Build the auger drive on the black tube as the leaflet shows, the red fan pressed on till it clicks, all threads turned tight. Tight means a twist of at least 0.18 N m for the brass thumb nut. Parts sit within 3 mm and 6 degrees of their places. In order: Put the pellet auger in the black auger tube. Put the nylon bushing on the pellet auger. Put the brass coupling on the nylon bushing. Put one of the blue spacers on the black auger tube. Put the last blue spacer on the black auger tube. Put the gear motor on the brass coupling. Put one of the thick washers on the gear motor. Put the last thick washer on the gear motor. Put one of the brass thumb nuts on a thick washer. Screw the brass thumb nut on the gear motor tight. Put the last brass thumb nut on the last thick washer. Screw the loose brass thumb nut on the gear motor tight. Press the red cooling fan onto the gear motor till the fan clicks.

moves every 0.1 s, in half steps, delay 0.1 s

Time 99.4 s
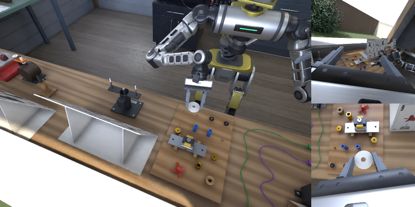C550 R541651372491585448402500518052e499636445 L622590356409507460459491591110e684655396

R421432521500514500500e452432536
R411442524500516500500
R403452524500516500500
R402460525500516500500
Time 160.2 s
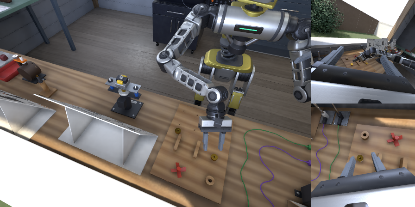C550 R557663325501581441400501499048e513623417 L622590356409507460459491591110e684655396

R518526487498498501500
R505510496
R500502500
hold
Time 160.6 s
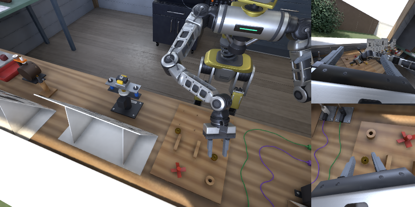C550 R561667322502580440400500497048e519626414 L622590357409507460459491591110e684655396

hold
hold
hold
R497500500
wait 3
R500508500
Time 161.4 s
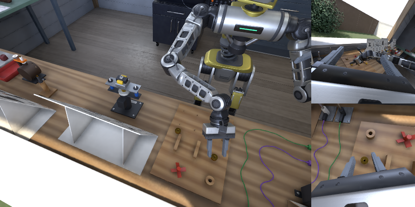C550 R561668322502580440400500497048e518626415 L622590357409507460459491591110e684655396

R503518500
R503528500
R501530502
R501526502
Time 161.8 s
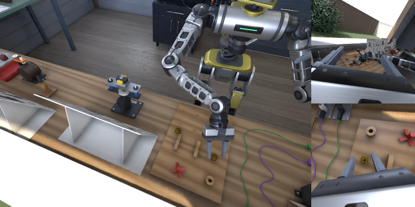C550 R561672322502580440400500497048e519627415 L622590357409507460459491591110e684655396

R500518500
R500510500
hold
hold
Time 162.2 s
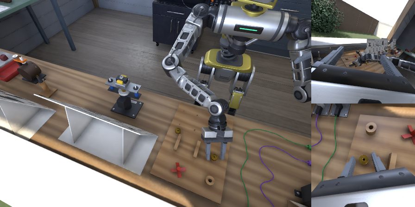C550 R561675323502580440400500497048e520629415 L622590357409507460459491591110e684655396

R500500500500498500460
R500500500500498500460
R500500500500500500460
R500500500500500500490
R500498500500500500490
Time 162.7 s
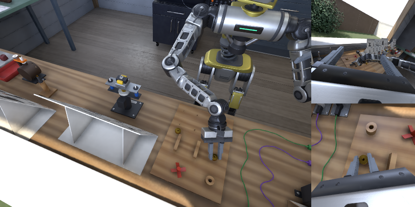C550 R561675323502580440400500497026e520629416 L622590357409507460459491591110e684655396

R500486500500502500490
R498468501
R494442502500506500500
R489422505500512500500
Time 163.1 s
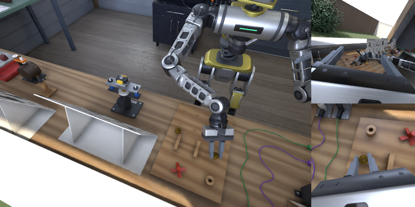C550 R561671323501580440400500498026e519628415 L622590356409507460459491591110e684655396

R482410513500514500500
R471408521500514500500
R455412530500516500500
R447422539500516500500
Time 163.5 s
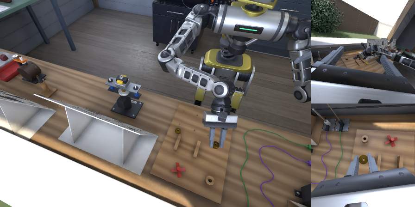C550 R556651327495580440400500508026e515621415 L622590356409507460459491591110e684655396

R439434545500516500500
R432444553502516499500
R425454557502516499500
R421462558500516500500e448478551
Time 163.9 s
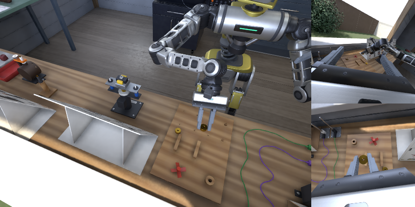C550 R542637337488580441402501521026e505615421 L622590356409507460459491591110e684655396

R419470559501516502500
R419476562501516502500
R419480562500516500500
R417486563502516499500
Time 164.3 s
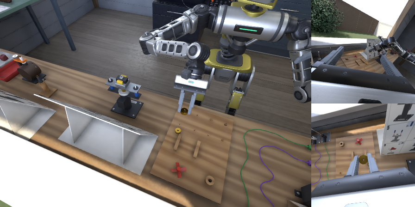C550 R524630351481580443405500532026e494611434 L622590356409507460459490591110e684655396

R416490564502516499500
R417492563500516500500
R417494563501516502500
R419496565501516502500
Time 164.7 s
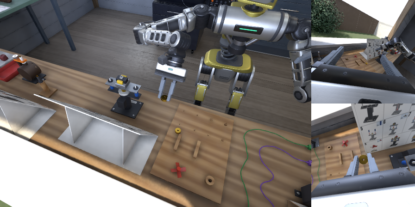C550 R506628365474580446410501544026e486609451 L622590357409507460459491591110e684655396

R419500565500516500500
R417504563500516500500
R421508561502514499500
R427510556502514499500
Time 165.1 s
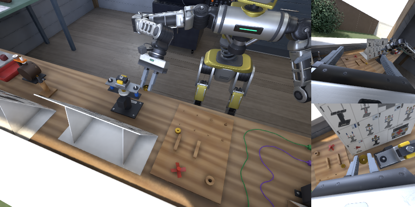C550 R488628379468580449416500554026e482605470 L622590357409507460459491591110e684655396

R445508543500512500500
R466506528
R484504512501502502500
R495502504501502502500
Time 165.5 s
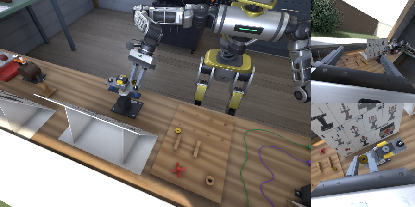C550 R477630388465580452420500559026e482601483 L622590357409507460459491591110e684655396

R500500500
hold
R500500500
R500506500
R501512502
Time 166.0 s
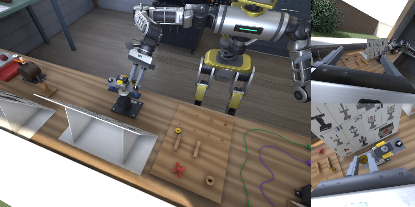C550 R477630388464580452420500560026e482600483 L622590357409507460459491591110e684655396

R501514502
R500512500
R500512500
R500512500
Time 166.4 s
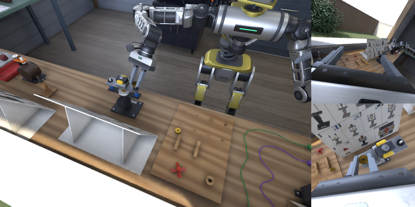C550 R477633388464580452420500560026e483600484 L622590357409507460459491591110e684655396

hold
R500502500
hold
hold
R500500500500500500512
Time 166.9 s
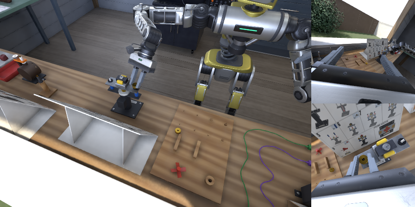C550 R477634388464580452420500560026e483601484 L622590357409507460459491591110e684655396

hold
hold
hold
R500500500502498499500
R503502500505496496500
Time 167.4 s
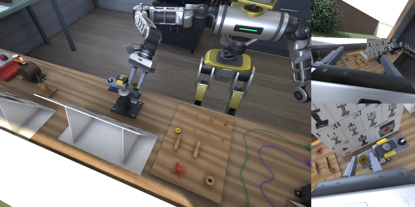C550 R477635388464580452420500560038e483601484 L622590357409507460459491591110e684655396

R503502500512492493500
R500502500520488490500
R500502500523486488500
R503502500526486488500
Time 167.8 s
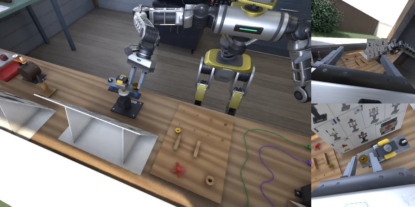C550 R477635388471586458417499555038e482602481 L622590357409507460459491591110e684655396

R502504503528484487500e498504457
R502502503527484485500
R502502503528484487500
R502502503528484487500
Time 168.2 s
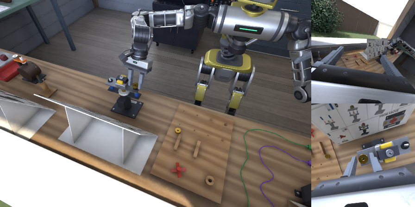C550 R478635388484595473410498544038e482603472 L622590356409507460459491591110e684655396

R501500502528486487500
R501500502526486488500
R501500502522488489500
R501500502514492492500
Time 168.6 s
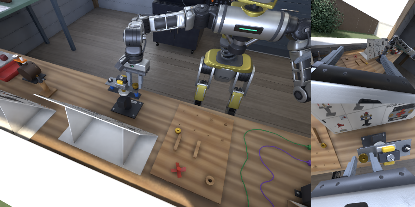C550 R478636389496600493406499533038e483604461 L622590357409507460459491591110e684655396

R501500502508494497500
hold
hold
hold
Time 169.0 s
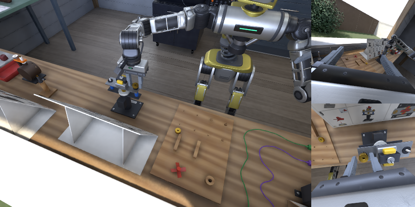C550 R478635389500600500404500528038e483604457 L622590357409507460459491591110e684655396

R498500501500502500497
R498502501500498500500
R498502501500478500500
R500500500500454500500
R500498500500428500500
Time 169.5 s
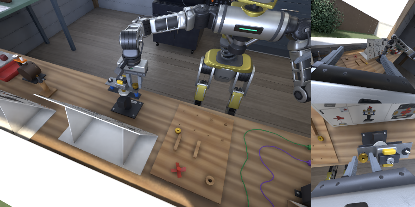C550 R478636389500600500402500522035e483604458 L622590357409507460459491591110e684655396

R500500500500406500500
R500500500500398500500
R500500500500396500500
R500500500500396500500
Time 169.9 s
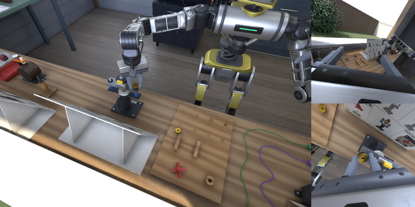C550 R478636389500600500409500458035e483604458 L622590357409507460459491591110e684655396

R500500500500396500500
R499500498500396500500
R499500498500394500500
R500500500500394500500
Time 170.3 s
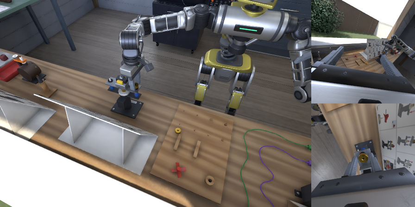C550 R478636389500600500467500406035e483603458 L622590357409507460459491591110e684655396

R500500500500396500500
R500500500500396500500
R500500500500400500500
R500500500500418500500
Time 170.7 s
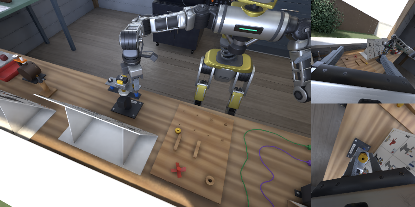C550 R478636389500600500545500411035e483603458 L622590357409507460459491591110e684655396

R500500500500440500500
R500500500500468500500
hold
hold
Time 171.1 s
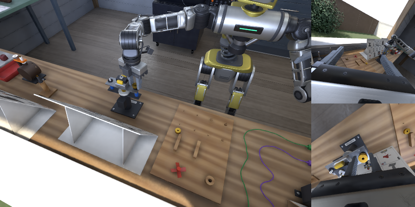C550 R478636389500600500580500440035e483603458 L622590357409507460459491591110e684655396

R500500500500500500485
hold
R500500500
hold
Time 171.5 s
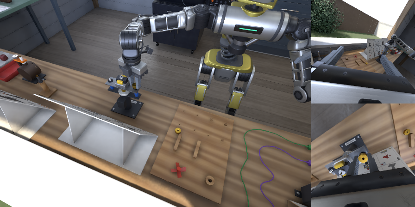C550 R478636389500600500580500441026e483603458 L622590357409507460459491591110e684655396

R500500500500504500500
R500500500500524500500
R500500500500546500500
R500500500500574500500
R500500500500598500500
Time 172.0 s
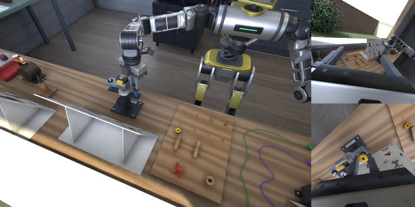C550 R478636389500600500568500427026e483603458 L622590357409507460459491591110e684655396

R500500500500606500500
R500500500500608500500
R500500500500610500500e500498503
R500500500500610500500
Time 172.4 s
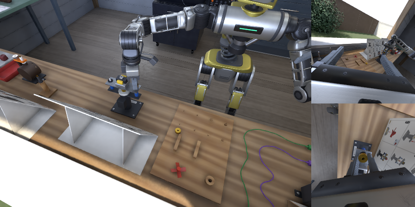C550 R478636389500600500497500400026e483604458 L622590357409507460459491591110e684655396

R500500500500608500500
R500500500500608500500
R500500500500608500500
R500500500500608500500
